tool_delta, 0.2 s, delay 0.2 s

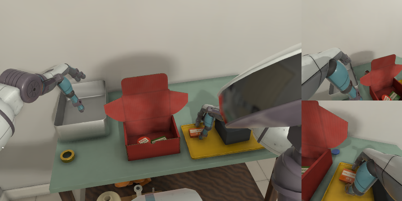R 156 852 913, -41 91 -3, -6 1 100, 39, tips 22 17 153, 21 99 155, 9 55 93. L -285 544 807, 40 86 31, 14 28 -95, 119, tips 21 14 152, 30 -130 154, 6 -130 154. Base. Camera 883, -4 60 80, 100 7 0

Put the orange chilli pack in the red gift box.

R500500514500500500497t500504500i500496500m500500500 L500500500t500500500i500500500m500500500 B500500500
